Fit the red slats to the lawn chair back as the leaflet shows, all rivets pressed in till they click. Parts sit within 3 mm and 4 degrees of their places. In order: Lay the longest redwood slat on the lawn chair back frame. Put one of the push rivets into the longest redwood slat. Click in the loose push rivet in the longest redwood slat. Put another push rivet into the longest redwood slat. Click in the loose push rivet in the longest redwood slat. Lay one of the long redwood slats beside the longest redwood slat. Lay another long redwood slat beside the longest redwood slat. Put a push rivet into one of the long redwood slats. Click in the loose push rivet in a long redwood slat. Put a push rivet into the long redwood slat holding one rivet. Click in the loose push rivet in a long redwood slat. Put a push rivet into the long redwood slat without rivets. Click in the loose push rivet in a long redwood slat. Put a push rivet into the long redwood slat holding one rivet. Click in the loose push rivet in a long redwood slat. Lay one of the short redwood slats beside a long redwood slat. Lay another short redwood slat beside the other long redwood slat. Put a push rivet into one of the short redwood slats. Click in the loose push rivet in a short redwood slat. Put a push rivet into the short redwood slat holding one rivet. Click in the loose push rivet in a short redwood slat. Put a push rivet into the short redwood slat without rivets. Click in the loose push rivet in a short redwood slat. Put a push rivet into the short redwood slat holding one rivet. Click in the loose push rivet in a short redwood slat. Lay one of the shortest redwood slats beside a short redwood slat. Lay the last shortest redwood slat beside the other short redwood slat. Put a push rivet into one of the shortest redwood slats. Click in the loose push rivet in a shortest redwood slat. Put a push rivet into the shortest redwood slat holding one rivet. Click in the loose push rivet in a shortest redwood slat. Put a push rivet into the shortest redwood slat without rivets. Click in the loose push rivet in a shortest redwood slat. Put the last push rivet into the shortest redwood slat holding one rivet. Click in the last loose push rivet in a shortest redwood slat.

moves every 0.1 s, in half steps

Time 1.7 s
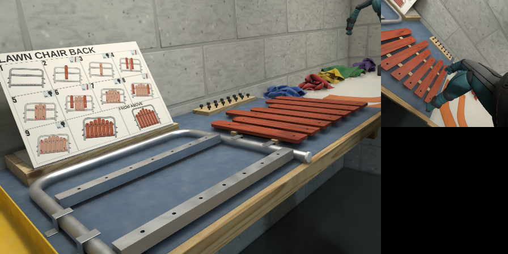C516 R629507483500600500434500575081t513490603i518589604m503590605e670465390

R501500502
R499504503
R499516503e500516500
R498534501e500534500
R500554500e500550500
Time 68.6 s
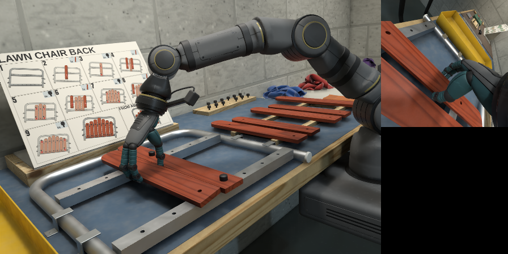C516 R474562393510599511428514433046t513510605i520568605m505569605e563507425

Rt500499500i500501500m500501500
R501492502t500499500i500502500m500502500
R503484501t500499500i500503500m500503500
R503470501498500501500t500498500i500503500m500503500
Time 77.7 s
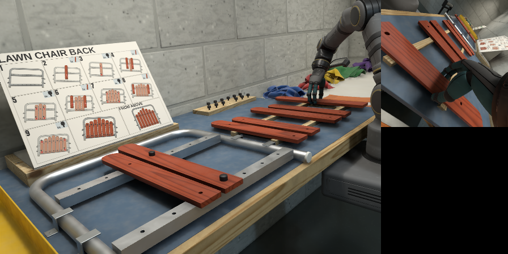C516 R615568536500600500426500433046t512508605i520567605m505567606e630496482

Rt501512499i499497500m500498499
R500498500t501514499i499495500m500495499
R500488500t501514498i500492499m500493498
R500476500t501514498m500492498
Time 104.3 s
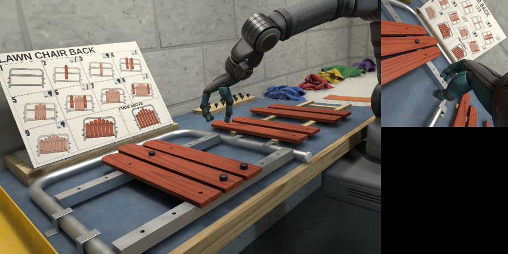C516 R513549434498600502418497558034t513516605i520562605m505562605e612491439

R491498644502504504500
R494500645501504502500
R497500646501506502500
R499500645501506502500
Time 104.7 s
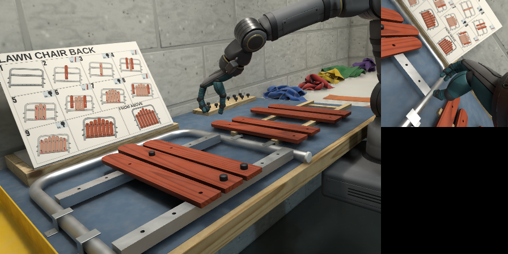C516 R512549457497600503420496560034t513516605i520562605m505562605e613490443

R500498644501506502500
R500498644504506503500
R503498645
R503498645502506504500
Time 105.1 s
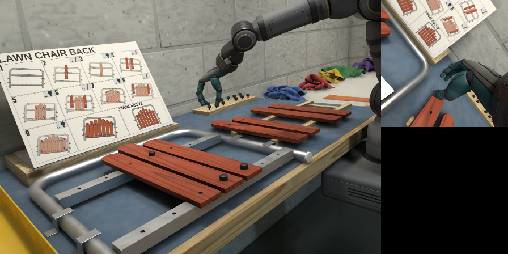C516 R512548477496600504422495562034t513516605i520562605m505562605e611490447

R503500645
R505500644502506504500
R508500645
R508498645504506503500
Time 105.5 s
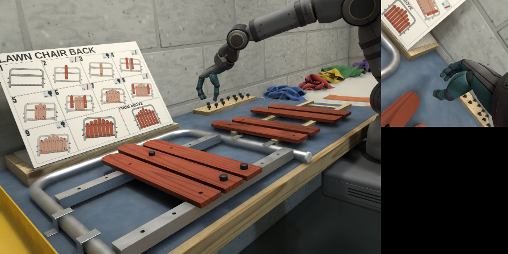C516 R512549503495600505424493564034t513516605i520562605m505562605e606492453

R508498645
R508498645502506504500
R509500644
R509500644502506504500
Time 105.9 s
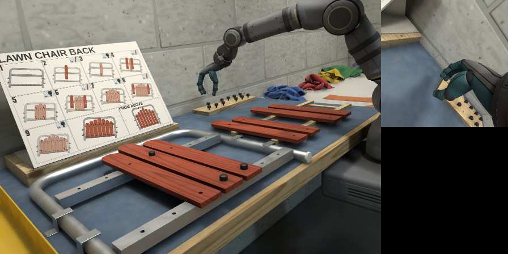C516 R513548526494600506426492566034t513516605i520562605m505562605e600497462

R508502642
R508508642504506503500
R509520638
R509540620502504504500
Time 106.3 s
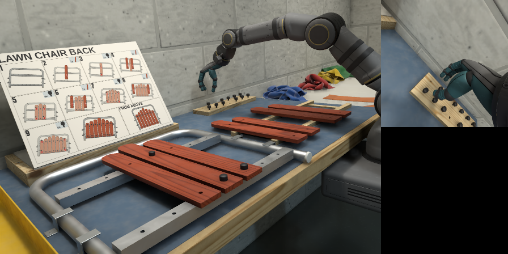C516 R514549549494600507427491568034t513516605i520562605m505562605e594507475

R507554597502504504500
R503556563
R501546535
R500528513
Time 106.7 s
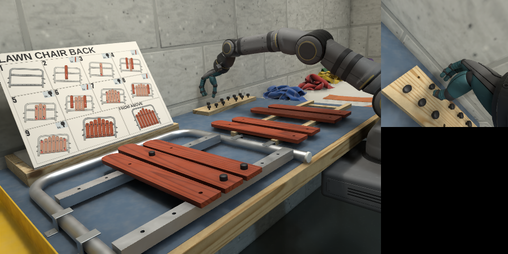C516 R515558562492599507429490569034t513516605i520562605m505562605e592516484

hold
hold
hold
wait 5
R502500499
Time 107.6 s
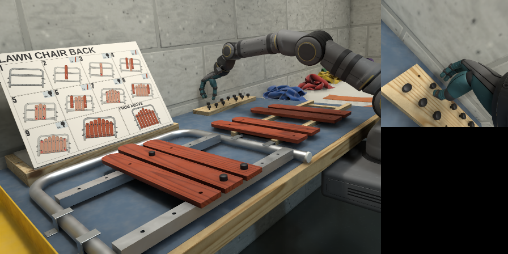C516 R515560562492599507429489569034t513516605i520562605m505562605e592516485

hold
hold
hold
R498510496t500503500i500498500m500498500
R496522495499500498500t500509500i500493500m500493500
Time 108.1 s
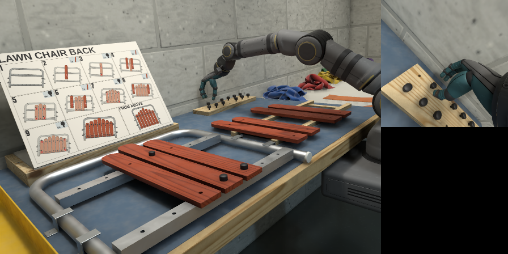C516 R515560562492599507429489569034t513516605i520562605m505562605e592516484

R494532496t500513500i500489500m500488500
R496532500i500489500m500489500
R498524501t500504499i499499500m500499500
R500516500t500501500i500499500m500499500
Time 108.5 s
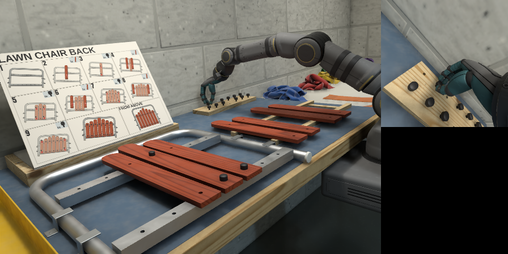C516 R514565562493600507429490569011t513528605i520552605m505551605e591517484

Rt500501500i500499500m500499500
Rt500505499i500496499m500496499
Rt501509497i499494499m500495498
Rt501511497m500495498
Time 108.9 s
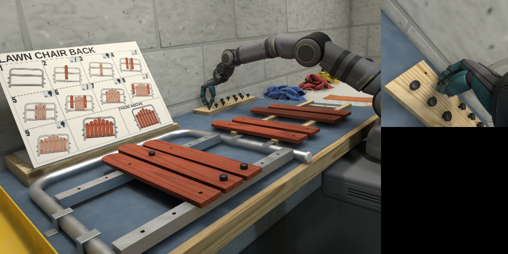C516 R514566562493600507429490569009t513529604i520551605m505550605e591517484

Rt501510497i499495499
Ri499494498m500495498
hold
R501496502
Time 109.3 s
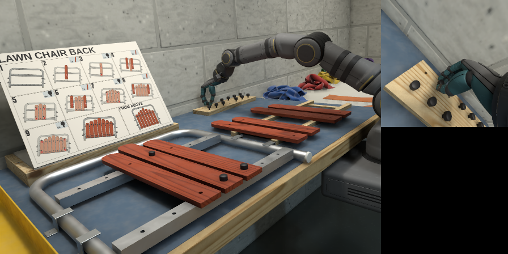C516 R514566562493600507429490569008t513530604i520551605m506550605e591517484

R501486502
R501474502
R500458500
R502448499
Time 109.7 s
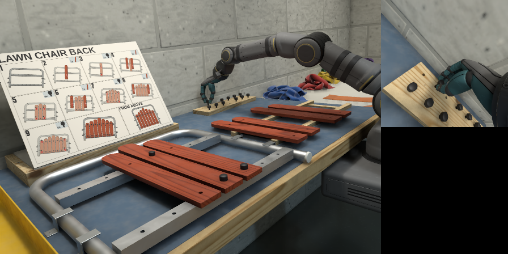C516 R514563562493600507429490569008t513530604i520550605m506550605e591517485

R502456499
hold
hold
hold
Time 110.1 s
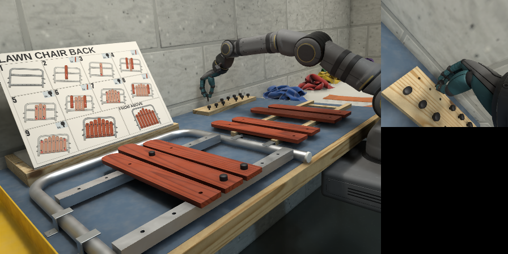C516 R514558562493600507429490569008t513530604i520550605m506550605e591517485

R501498502
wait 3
R503488496
R504476489500498500500
R510460464500496500500
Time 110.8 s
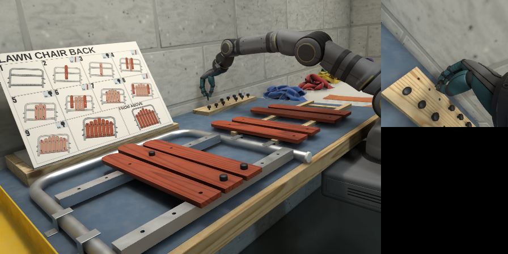C516 R514556561493599507429490569008t513530604i520550605m506550605e591517484

R515454435500492500500
R519456400500488500500
R520468375500486500500e549406408
R516482357500484500500
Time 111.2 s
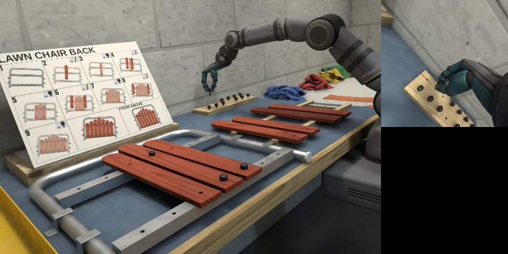C516 R516549548492599507425489565008t513530604i520550605m506550605e597504474

R510492351500484500500
R501498351499484498500
R493500352497482499500
R484500352497482499500
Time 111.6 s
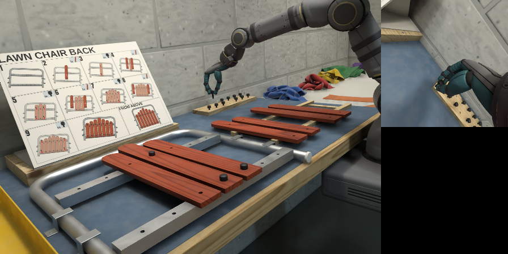C516 R517549524491599507419489558008t513530604i520550605m506550605e606494461

R478500353497482499500
R470498355500482500500
R465498357500482500500
R458498358500482500500
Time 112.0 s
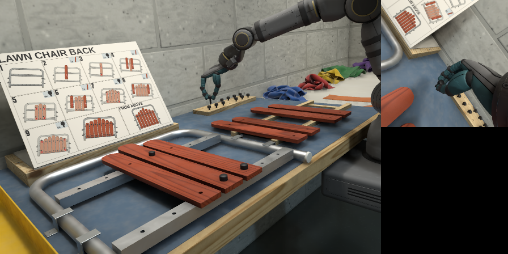C516 R513549500491599506414489550008t513530604i520550605m506550605e611490454

R454500358499484498500
R450500360499484498500
R447500361497484499500
R443498363498482501500
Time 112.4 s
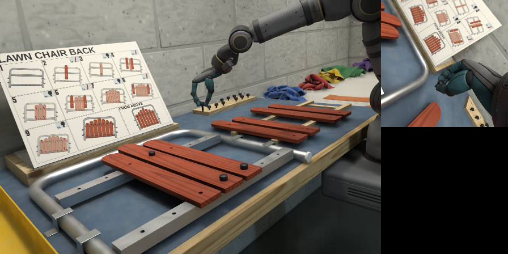C516 R506549480491599505410490543008t513530604i520550605m506550605e609491449

R441500364498482501500
R440500365499482503500
R440500365500482500500
R438502366500482500500
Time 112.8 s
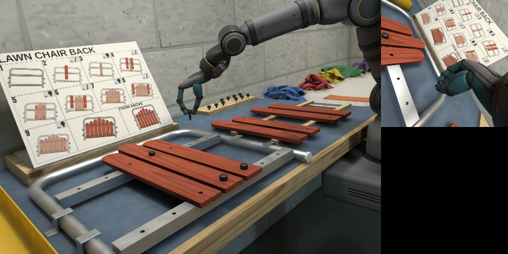C516 R495549455490599504406490532008t513530604i520550605m506550605e603494445

R439504368500484500500
R444512378499484503500
R453518392499486503500
R465524423
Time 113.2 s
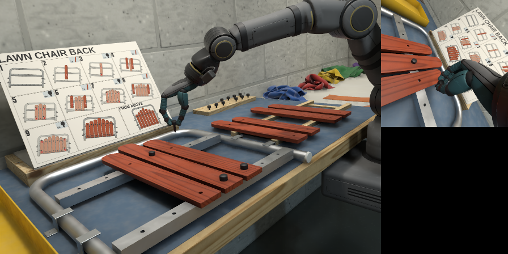C516 R485550434490599503403490524008t513530604i520550605m506550605e594500439

R479524452498494501500
R490518478
R497508493
hold
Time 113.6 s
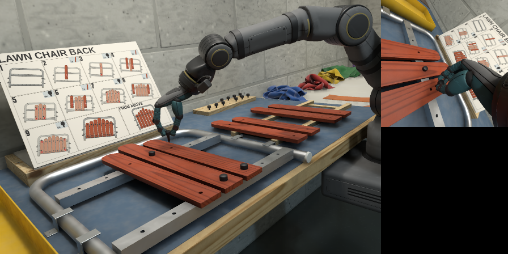C516 R483554428490599502403490521008t513530604i520550605m506550605e591503437

hold
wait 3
Rm499496499
hold
hold
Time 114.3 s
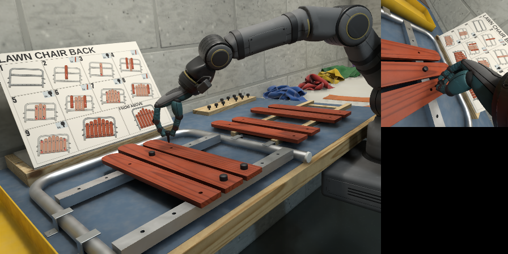C516 R483554428490599502403489521008t513530604i520550605m505550605e591503437

R500498504
hold
hold
hold
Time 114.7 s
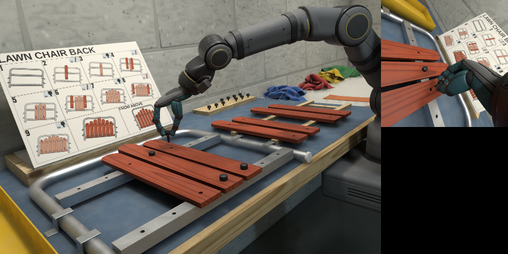C516 R482554428490599502403490521008t513530604i520550605m505550605e591503437

hold
R504502500
R507508501502500499500
R507512501
R507514501
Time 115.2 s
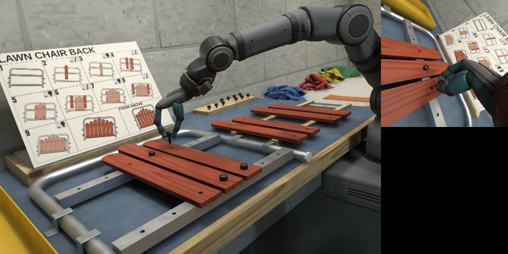C516 R483555428490599503403490521008t513530604i520550605m505550605e591502437

R504514500
R503512501
R501512502
R502512504
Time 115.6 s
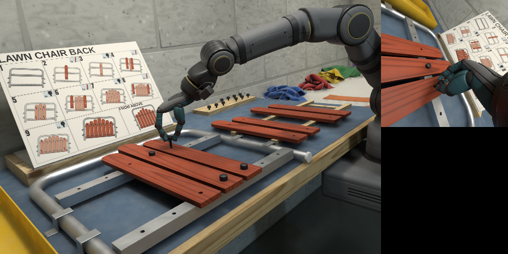C516 R484557428490599503403490521008t513530604i520550605m505550605e591502436

R504510503
R504508503
R504508503
R502510504
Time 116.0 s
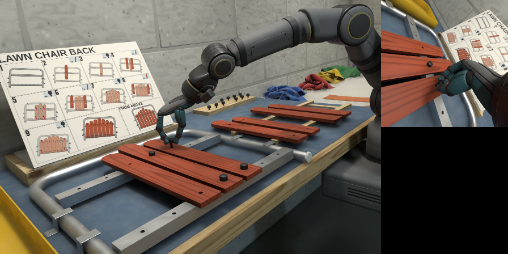C516 R484559428490599503403490521008t513530604i520550605m505550605e591502436

R499510503
R499510503
R501508502
hold
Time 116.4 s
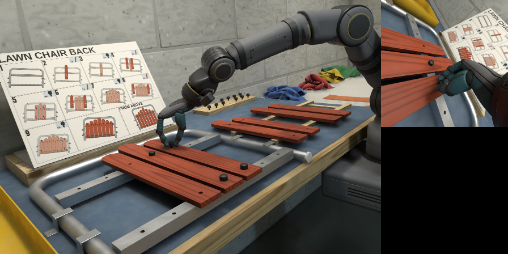C516 R484560428490599503403490521008t513530604i520550605m505550605e591503436

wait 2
R501498502498500501500t501506498i499496499m500498499
R501496502t500502500i500499500m500499500
Rt500499500i500501500m500501500
R499492503t500499500i500501500m500501500
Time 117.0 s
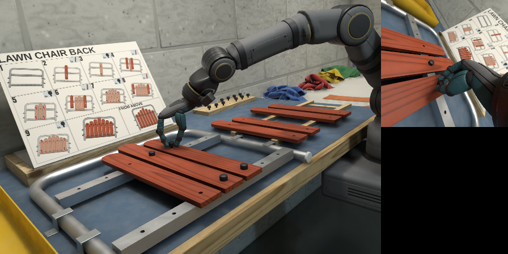C516 R484560428490599502403490521010t513528605i520551606m505550605e591502436

R495484503497500490500t500499500i500502500m500502500
R493476503495500480500t500498500i500503500m500503500
R493480503495500480500t500497500i500503500m500504500
R497488504t500497500
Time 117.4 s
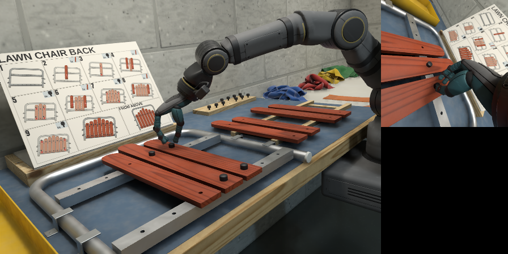C516 R483558428497600501402497522015t512526605i520554605m505553605e588505437

hold
Rt500498500
hold
hold
Rt500506500i500494500m500495500
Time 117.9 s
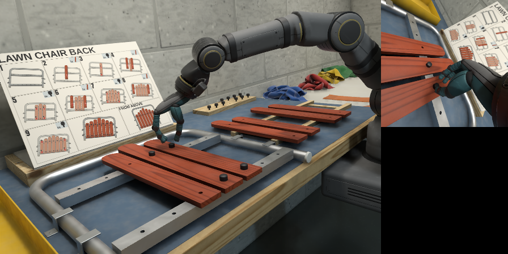C516 R483557428499600500402499522019t512524605i520555606m505555605e587506438

R501500502499500498500
Ri500494500m500495500
R501502502t500505500i500494500m500495500
R503504501t500505500i500494500m500495500
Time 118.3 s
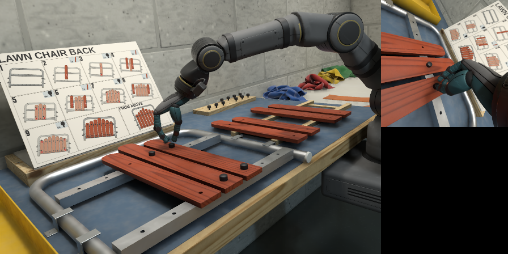C516 R483558428500600500402500522005t512531605i520548606m505548606e587506438

R503508501t500505500i500493500m500495500
R501510502t500505500m500494500
R501510502t501504499i499497499m500498499
R501514502t501508497i498495498m500496498
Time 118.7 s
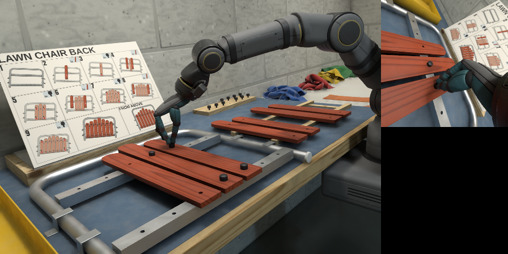C516 R483559428500600500402500522000t513534605i520542605m505545605e587506438

R501518502t501513495i498494498m500494497
R500520500
R500524500
R498526501
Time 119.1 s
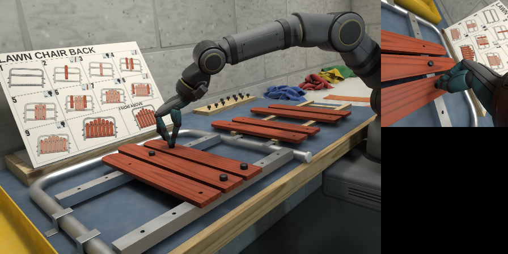C516 R483559428499600500402499521000t512536604i520540605m505541604e587506438

R499500503t502511496
hold
hold
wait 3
R499496503
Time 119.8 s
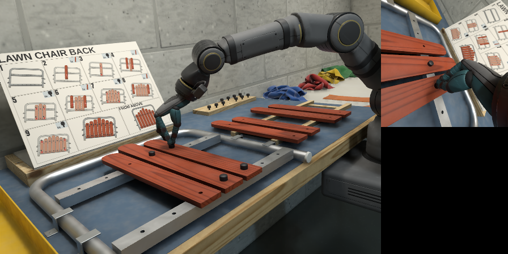C516 R483559428500600500402500522000t512536604i520540605m506541604e587506438

R499490503
hold
Rt501510497
hold
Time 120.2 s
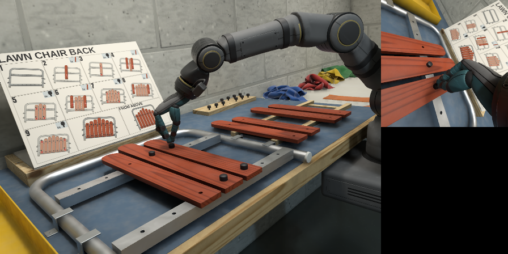C516 R483558428500600500402500522000t512536605i520540605m506542605e587506438

Rt501509497i499497499
Rt501507497i499498499m499498499
Rt501507498
Rt501508497i499497499m500497499
Rt501504499i500499500m500499500
R502492504t501503499i501502500m500501500
R503482505t501494500i502509501m500508501
R509468518500502500500t500484500i501516502m500516501
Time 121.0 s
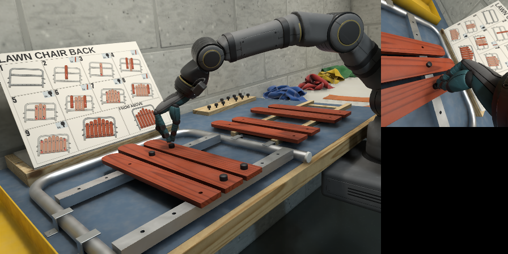C516 R483557428500600500402500522000t512535605i520541605m505543605e587506438

R520456541500506500500t500481500i501519500m500518500
R532452571500512500500t500485500i500516500
R545458603500516500500i499511499
R554472621500518500500i499506499m500503500
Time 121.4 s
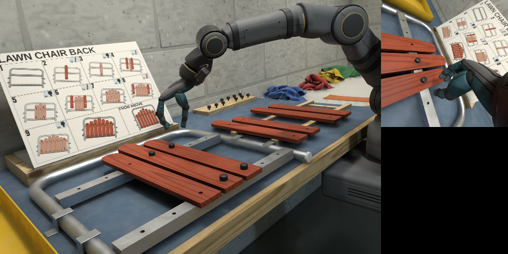C516 R487550437500600500404500526031t512517605i520560607m505561605e592501441

R560484633500520500500
R562494634500520500500i500501499
R563498636499520498500
R563500636499520498500
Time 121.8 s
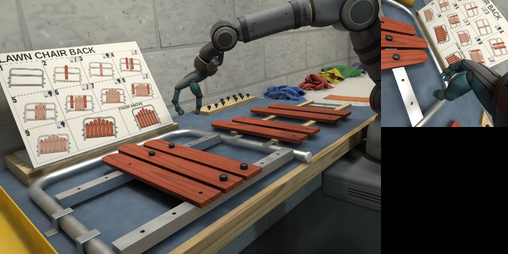C516 R497548458499600500407500537034t512516605i520563606m505563605e601495447

R561498637502520499500
R561498637502522499500
R560498635502522499500
R561500637500522500500
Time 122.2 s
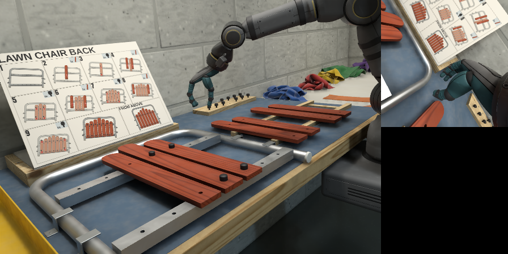C516 R507548480500600500412500547034t512516605i520563606m505563605e607492451

R562500634500520500500
R563500636500520500500
R561498637500520500500
R561498637499520498500
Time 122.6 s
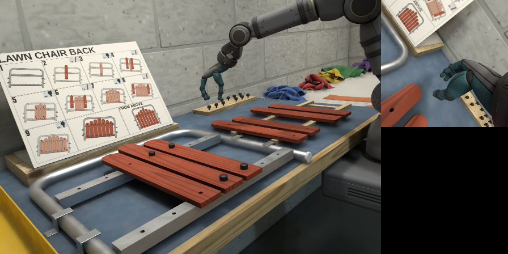C516 R515548499500600500417500556034t512516605i520563606m505563605e610491455

R561500637500520500500
R561500637500520500500
R562500634502520499500
R562500634502520499500
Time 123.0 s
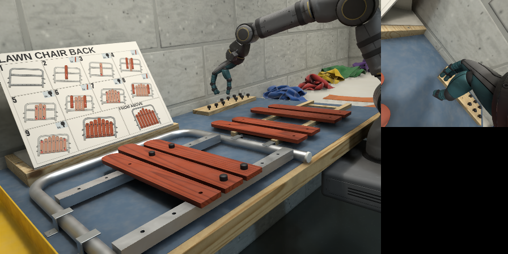C516 R525548521500600500424500565034t512516605i520563606m505563605e609492461

R563498636502522499500
R561500637500522500500
R561500637500522500500
R560500635500520500500
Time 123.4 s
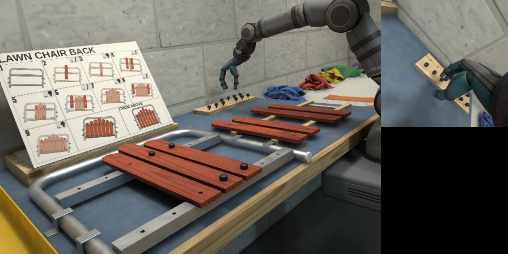C516 R535548543500600500432500573034t512516605i520563606m505563605e606496469

R562500634501520502500
R562504634501520502500
R562512634503520501500
R555528624502518499500
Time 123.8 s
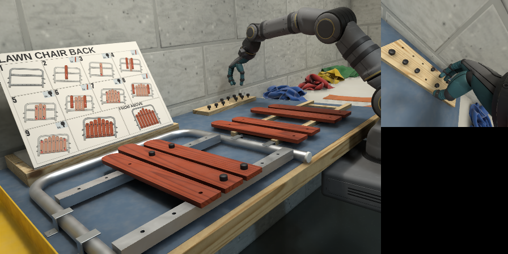C516 R546549567500600500442500581034t512516605i520563606m505563605e604503481

R548546605502516499500
R535556578500512500500
R523554547
R509540524501504502500
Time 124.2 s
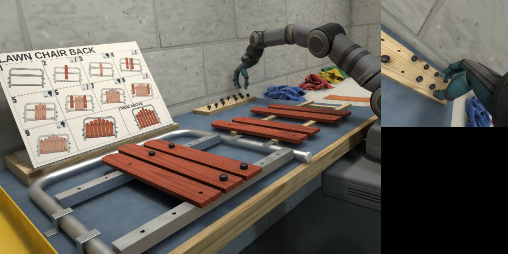C516 R553557582500600499448501586034t512516605i520563606m505563605e603513491

hold
hold
hold
hold
hold
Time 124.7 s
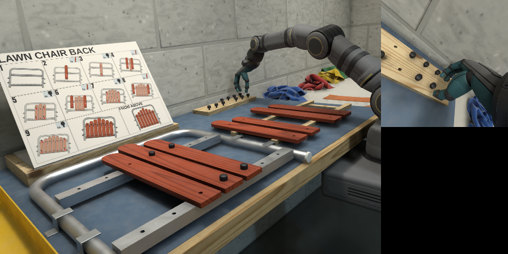C516 R553559583500600500449500586034t512516605i520563606m505563605e603513492

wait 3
R502500499
R501500497
hold
hold
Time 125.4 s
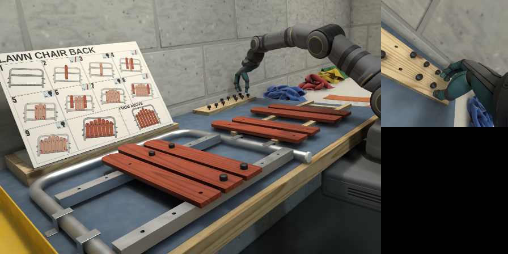C516 R553560583500600500449500586034t512516605i520563606m505563605e603513491

hold
R496512497t500503500i500497500m500498500
R494524496t500509500i500491500m500492500
R494534496t500513500i500487500m500488500
R496534497t500507500i500493500m500493500
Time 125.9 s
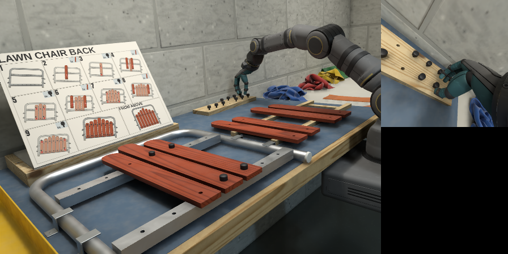C516 R552562582500600500449500586020t512523605i520555606m505556605e603513491

R499524498t501505499i500497499m500498499
R502516499t500501500i500497500m500498500
Rt500501500i500498500m500499500
Rt500505499i499496499m500497499
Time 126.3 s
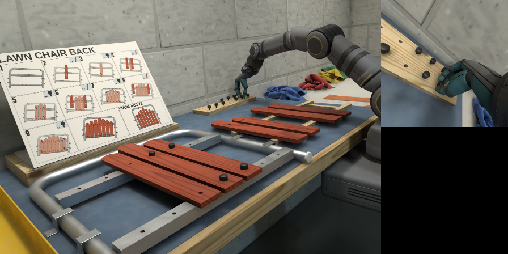C516 R552566582500600500449500586012t513527605i520551606m505552605e602513491

Rt500502500i500498500m500498500
Rt500502500i500498500m500499500
Rt501506498i500496499m500497499
Rt501510497i499494498m500496498
